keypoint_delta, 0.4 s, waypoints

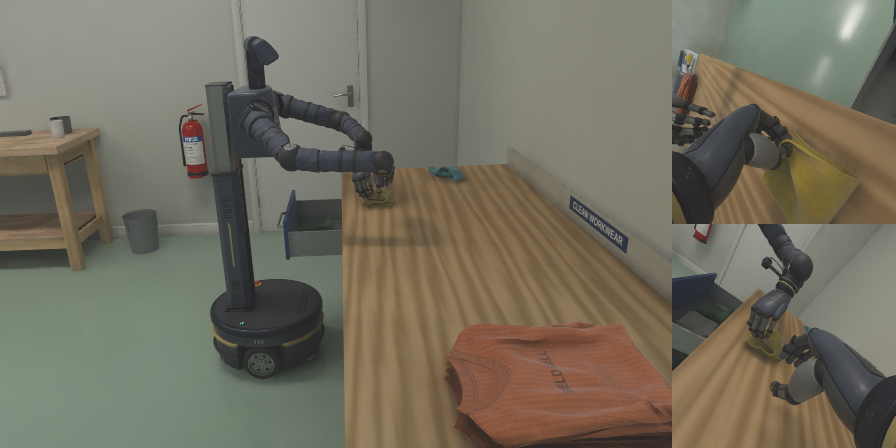R 133 574 1940, 2 93 37, 8 -37 92, 38, tips 15 20 124, 21 73 125, 4 74 125, -13 74 122, -28 76 109. L 88 647 2119, 29 96 5, 42 -17 89, 0, tips 16 -43 122, 21 -58 124, 4 -57 124, -12 -55 121, -27 -57 109. Base. Camera 1490, -2 34 94, 100 4 0

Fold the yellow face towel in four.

R500500501500498504499501496t500501500i500500500m500500500r500500500l500500500 L499499498503499504499501496t500505501i500499500m500497501r500494500l499495500 B500500500
